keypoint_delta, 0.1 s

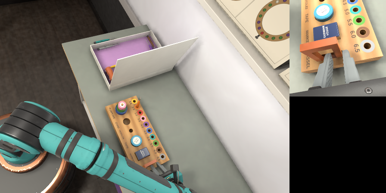R 214 890 142, -32 70 64, 89 0 45, 19. Camera 1743, 16 87 47, 98 -18 0

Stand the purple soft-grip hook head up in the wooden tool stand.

R479450494513521482513520481
